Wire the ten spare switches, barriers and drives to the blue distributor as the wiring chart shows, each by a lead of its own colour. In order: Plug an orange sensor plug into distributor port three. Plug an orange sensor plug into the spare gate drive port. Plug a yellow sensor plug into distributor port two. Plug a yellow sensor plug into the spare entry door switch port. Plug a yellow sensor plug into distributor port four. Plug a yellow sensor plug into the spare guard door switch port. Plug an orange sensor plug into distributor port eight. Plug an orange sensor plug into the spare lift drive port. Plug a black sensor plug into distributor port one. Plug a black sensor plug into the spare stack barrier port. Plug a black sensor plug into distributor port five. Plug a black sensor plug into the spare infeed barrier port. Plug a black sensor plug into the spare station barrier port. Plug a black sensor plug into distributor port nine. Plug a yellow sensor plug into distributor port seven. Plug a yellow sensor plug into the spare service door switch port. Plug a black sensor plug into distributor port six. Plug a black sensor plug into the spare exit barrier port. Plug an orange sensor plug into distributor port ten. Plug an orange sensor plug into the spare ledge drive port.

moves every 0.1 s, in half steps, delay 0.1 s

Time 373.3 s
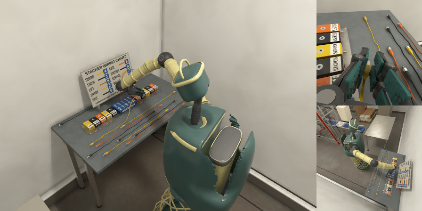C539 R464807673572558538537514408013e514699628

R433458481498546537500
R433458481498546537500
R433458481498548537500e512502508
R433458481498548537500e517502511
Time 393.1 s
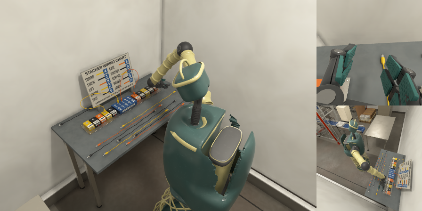C539 R520809714555549568563530428060e546683634

R572540546486488462500e479548513
R553528534491492472500e485538510
R535516522495494482500e490526507
R519508509498496490500
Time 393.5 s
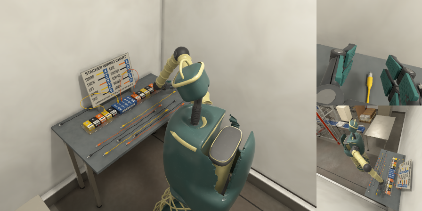C539 R535818725562539568573504432060e542693637

hold
hold
hold
R500510494500502500462
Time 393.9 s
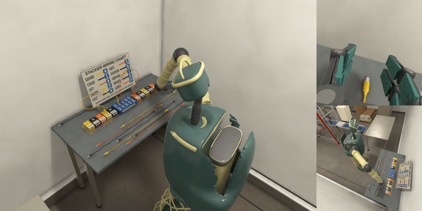C539 R538819726562537569574500433060e541695637

R503522491
R504532487500502500500
R505538483500504500500e496528507
R505536486
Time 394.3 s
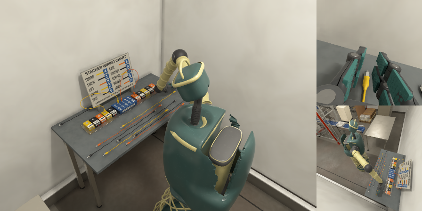C539 R538824725563537568573500432024e539698638

R504530493500502500500
R500524497
R499518499
R500510497
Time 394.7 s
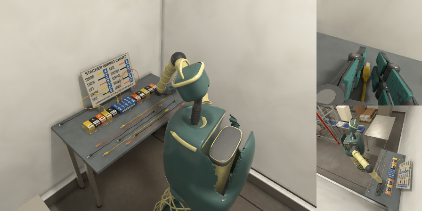C539 R539832723565537567572500430022e538704639

hold
hold
R499498499500500500478
hold
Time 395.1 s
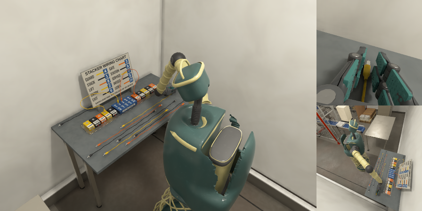C539 R539833723565537567572500430022e537705639

hold
hold
hold
hold
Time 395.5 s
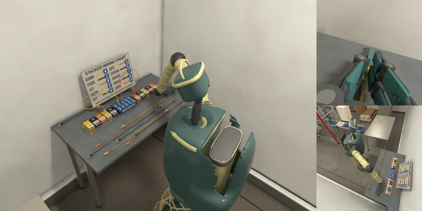C539 R539832723565537567572500430008e537705639

R501500499499500501526
R501496499
R501494499
R500494497
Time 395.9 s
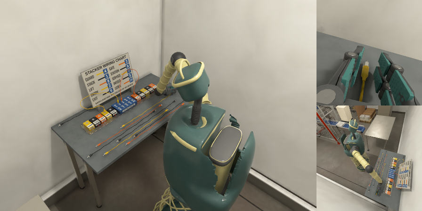C539 R539831723564537567572500430034e537704639

hold
hold
hold
R500500500500500500489
R501502501
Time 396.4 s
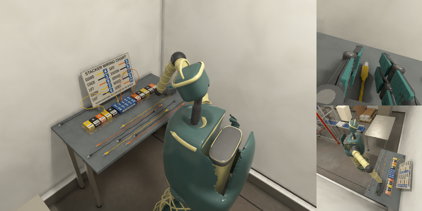C539 R539831723564538567572500430034e537704639

R502504504500498500500
R502506504
R501506501
R500504500e506506503
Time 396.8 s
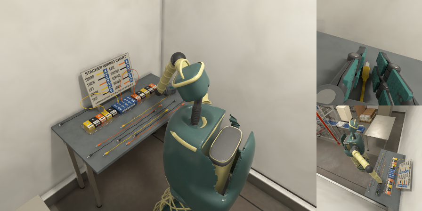C539 R540832724564538567572500431023e537705639

R499504499
R500504497
R500504497
R501504499
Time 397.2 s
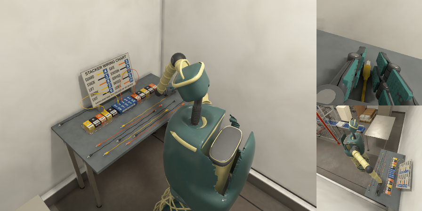C539 R540834724564538567572500431023e538706640

R501504499
R501498499
hold
hold
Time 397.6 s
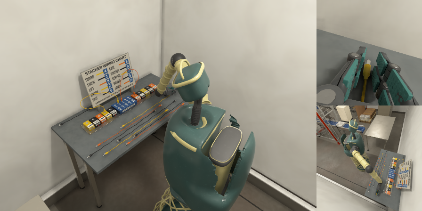C539 R540834724564537567572500431023e537706640

R499498499
hold
hold
R501498499500500500477
hold
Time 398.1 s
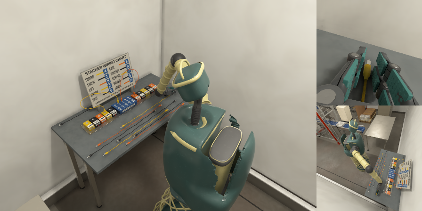C539 R540834724564538567572500431023e537706640

hold
hold
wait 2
R493482490
R484464482
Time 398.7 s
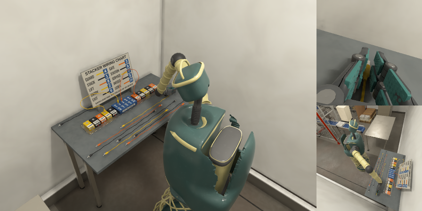C539 R540834724564538567572500431014e537706640

R471442473e502448486
R459426464502504504500e505438483
R438424458500516517500e509438481
R417434454498528528500e512450484
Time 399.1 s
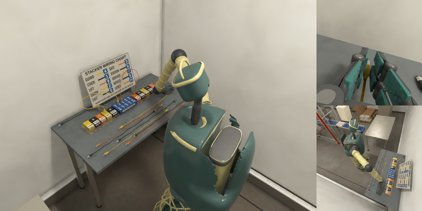C539 R534823719563539567572502431014e538696637

R404446456497536535500e511468491
R401456459498540540500e513480495
R400462460498542542500e513488498
R400462460497542544500e510490498
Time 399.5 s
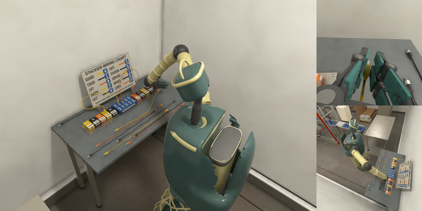C539 R514810709566556550551516415014e541687634

R400460460497540544500e510490498
R398460459497540544500e511494500
R398462459497540544500e510496501
R398462462498540545500e510494501
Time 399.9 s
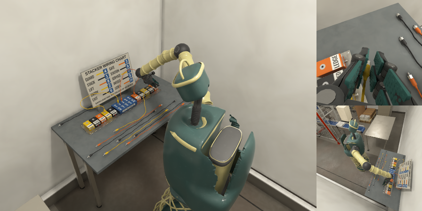C539 R492802700556577530516525404014e542685634

R398462462498540545500e510494501
R397460461497540544500e508496500
R396460459497542544500e508496500
R396462459498540545500e511494500
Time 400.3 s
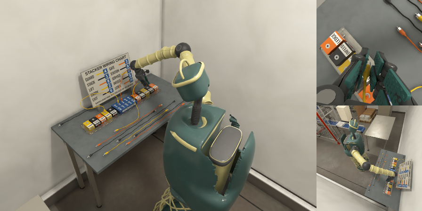C539 R470793691535592514478523405014e544683634

R397476461500538547500e513496501
R398498462504534548500e511500502
R403536466511528549500e509506505
R413566470517522549500
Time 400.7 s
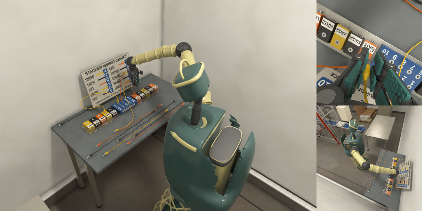C539 R448788682506599508447510416014e545682633

R430578475520514543500
R447574480518508536500
R463556484514506526500e473504494
R476538488509504517500e477504495
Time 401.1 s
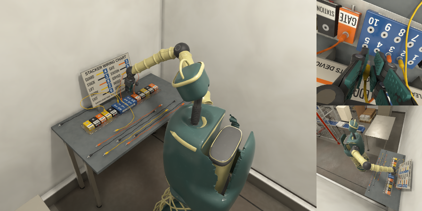C539 R432804677478595522435502424014e540684633

R487520493e487502496
hold
hold
hold
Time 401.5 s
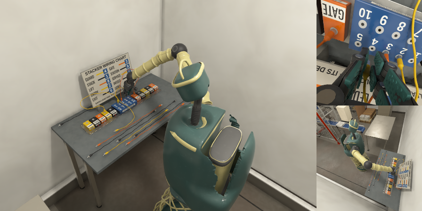C539 R429809676471592526433500425014e537684632

R496518496
R491538492
R493544496
R497538497501500501500
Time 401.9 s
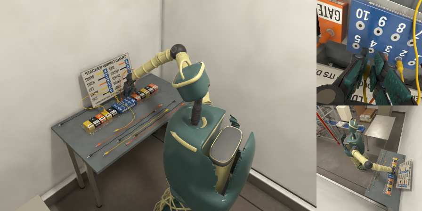C539 R428813675472592526433500426014e534686632

R500526497
R501518499500500500500
R501512499499500499500
R501508499496500496500
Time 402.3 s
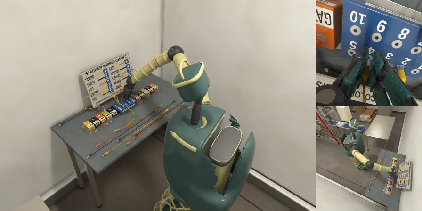C539 R427820675471592526433500426014e531689632

R500502500493500490500e507524513
R501500499488500486500
R501502499484500482500
R501502499482502481500
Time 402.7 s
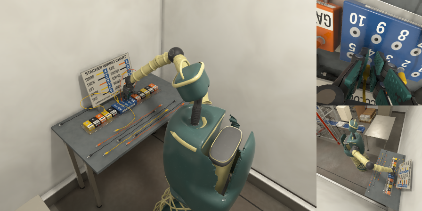C539 R427820675477595521433501425014e532693634

R501506499
R503512500496500496500
R503514500
R501514501
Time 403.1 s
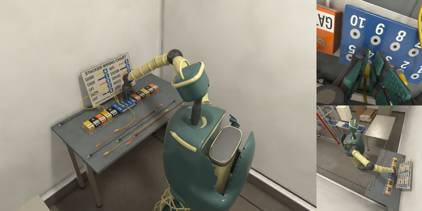C539 R427820675484598514433500426013e531697635

R501518501
R501522501
R501522501
hold
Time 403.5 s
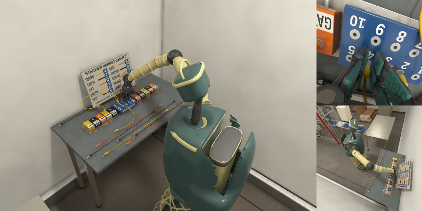C539 R427822675484598514433500426013e530698635

hold
R501506501
R501500501498500496510
R501498501498500496507
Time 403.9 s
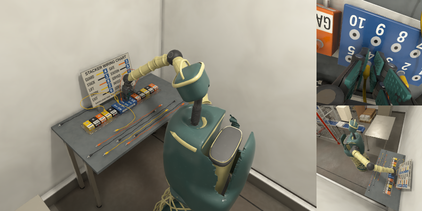C539 R427822675485598514433500426013e530698635

hold
R500496497500500500500
R500494497
R500480497
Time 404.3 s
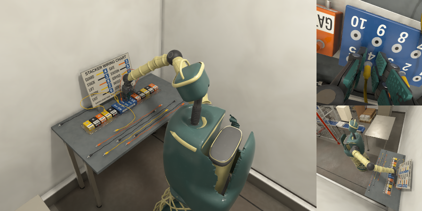C539 R428822676486598513433500426021e530698635

R501460496e517480500
R505432491499502501500e530466498
R507414484496508502539e535456495
R505418466485522505500
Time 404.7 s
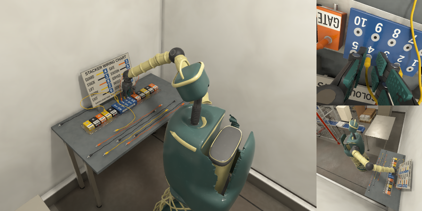C539 R428813675485598513433499426021e533693634

R499436449473538511500
R495464441466546512500
R494480442465546514500
R495490441466546512500e536508512
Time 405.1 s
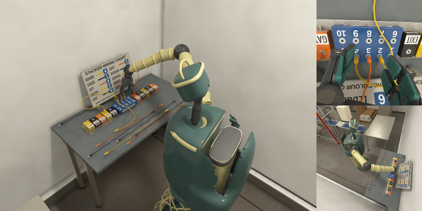C539 R428799663479598498415481450060e541687634

R495490441466548512500
R494490439465546514500
R493488441465546514500
R493490441465548514500
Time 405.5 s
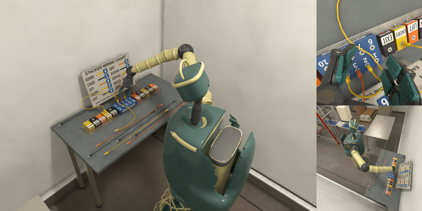C539 R427796651467593483407465489060e549687636

R493490441465546514500
R494490442465546514500e543510510
R494490442465546514500e543510510
R495494438465546514500
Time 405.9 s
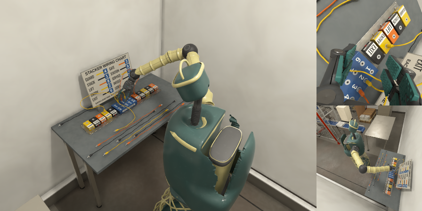C539 R426794638451583475415459532060e557687638

R494498434462544514500
R492504429459542514500
R492512424459540514500
R492528413457534514500
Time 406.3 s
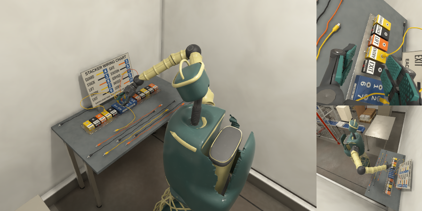C539 R424794624435570472435467568060e563689639

R492542407455526515500
R493548420464512512500
R498550438472500509500e519612526
R497550445476494508500e509608520
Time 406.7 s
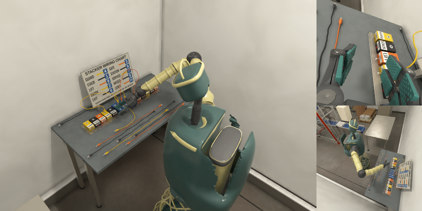C539 R423803606425556464448484584060e567706645

R497550445478492509500e510608515
R498550446479492511500e505604510
R499550449480492509500
R499544455482492508500
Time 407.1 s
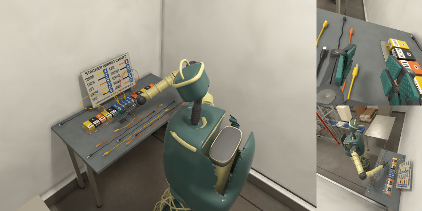C539 R422813594424545452445495583060e568727648

R499536463486492506500
R498522479493496504500
R500508492
hold
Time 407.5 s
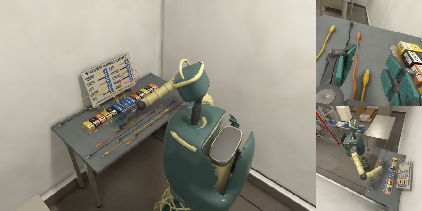C539 R422820588425538446441500581060e567742648

hold
hold
hold
R494510497500500500462
R489520498500502500500
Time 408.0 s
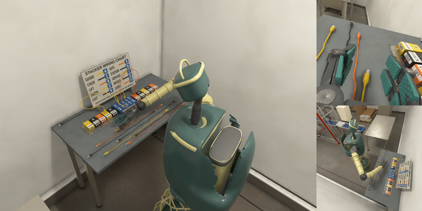C539 R422820588425538446441500581059e568742648

R483532498500504500500
R480538501500506500500
R484536499
R491530497
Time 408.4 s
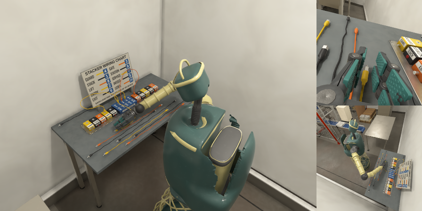C539 R418827588424538448444500583022e565748647

R496524499
R500520500
hold
R501502499
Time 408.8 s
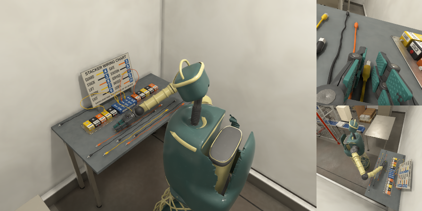C539 R417832588423538448444500583022e563753647

R501502499500500500478
hold
R500502500
hold
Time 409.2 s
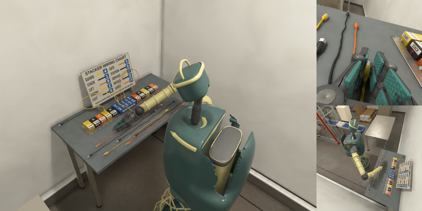C539 R418832588423537448444500583014e563754647

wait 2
R507486504
R514466511
R523440519503498500500
R526426522506492500500
